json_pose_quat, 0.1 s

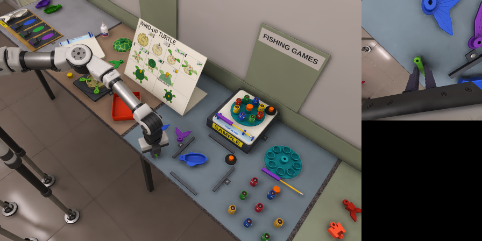R 579 -555 16, 0 1 -100, 93 -36 0, 14. Base. Camera 263 -1035 1036, 41 42 -81, 73 -68 1
{"arm": {"position": [0.579, -0.555, 0.016], "rotation": [0.002, -0.826, -0.564, -0.003], "gripper": 0.014}, "base": [0.000, 0.000, 0.000]}

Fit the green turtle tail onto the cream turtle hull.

{"arm": {"position": [0.579, -0.548, 0.050], "rotation": [0.002, -0.831, -0.557, -0.003], "gripper": 0.009}}
